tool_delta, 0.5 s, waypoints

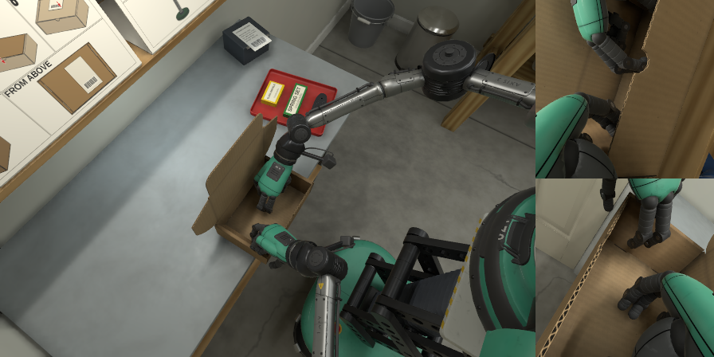R 57 797 324, 4 100 -2, -59 0 -81, 52, tips 15 15 124, 24 83 125, 6 80 124, -10 40 64, -22 39 59. L 31 772 171, -34 92 -18, 50 2 -87, 56, tips 15 -12 124, 24 -81 126, 6 -85 125, -10 -40 66, -22 -39 59. Base. Camera 814, 4 90 43, 100 -5 0

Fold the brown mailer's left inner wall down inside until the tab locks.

R501496514502501499506t500497501i500500500m500503502l501500499 L486493508513501539488t501491499i499504499m501503499r500500498l501500499 B500500500
